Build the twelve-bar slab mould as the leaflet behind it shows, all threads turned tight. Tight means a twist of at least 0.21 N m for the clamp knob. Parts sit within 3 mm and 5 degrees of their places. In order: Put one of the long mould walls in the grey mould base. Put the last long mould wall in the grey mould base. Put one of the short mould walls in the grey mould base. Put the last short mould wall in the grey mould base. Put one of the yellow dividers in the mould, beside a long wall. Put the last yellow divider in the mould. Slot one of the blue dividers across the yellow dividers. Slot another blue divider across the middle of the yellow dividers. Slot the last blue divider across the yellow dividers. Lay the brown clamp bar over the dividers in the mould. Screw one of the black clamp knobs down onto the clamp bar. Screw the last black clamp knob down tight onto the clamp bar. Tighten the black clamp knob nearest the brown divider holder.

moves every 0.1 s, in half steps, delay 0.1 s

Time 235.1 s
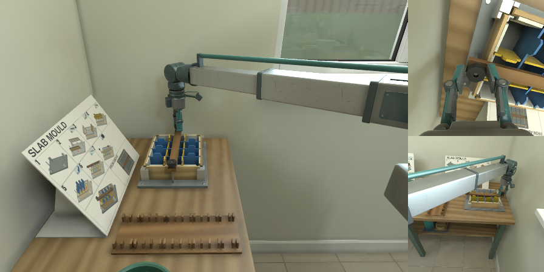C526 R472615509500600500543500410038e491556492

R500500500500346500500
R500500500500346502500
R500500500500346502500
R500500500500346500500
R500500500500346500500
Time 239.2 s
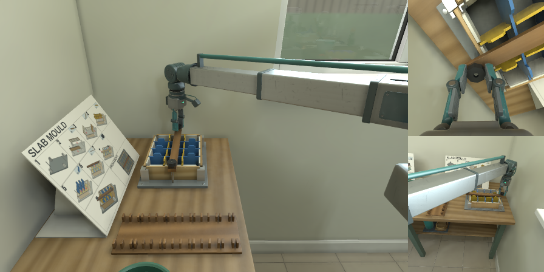C526 R472615509499600500454500411030e491557492

R500500500500454500500
R500500500500416500500
R500500500500378500500
R500500500500360500500
R500500500500350500500
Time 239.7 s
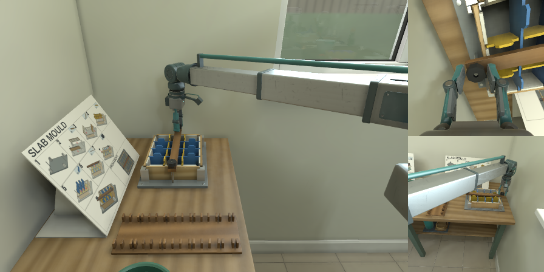C526 R472615509500600500492500400038e491557492

R500500500500346500500
R500500500500344500500
R500500500500344500500
R500500500500346500500
R500500500500346502500
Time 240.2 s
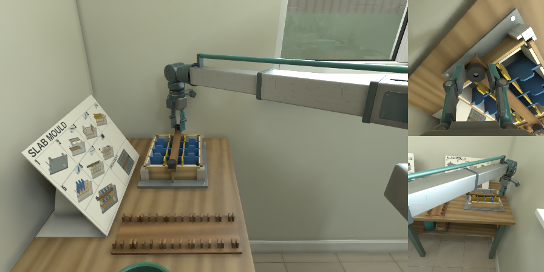C526 R472615508500600500585500447038e491557492

R500500500500346502500
R500500500500344502500
R500500500500344500500
R500500500502344500500
R500500500502346500500
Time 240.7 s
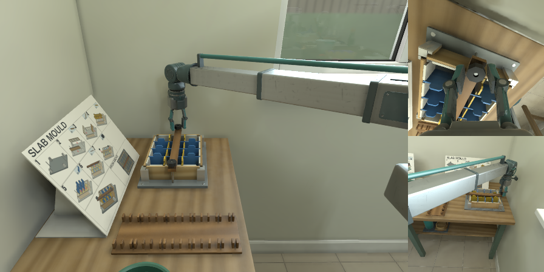C526 R472615508499600499585501552038e491557492

R500500500500350500500
R500500500500378500500
R500500500500410500486
hold
R500500500500488500500
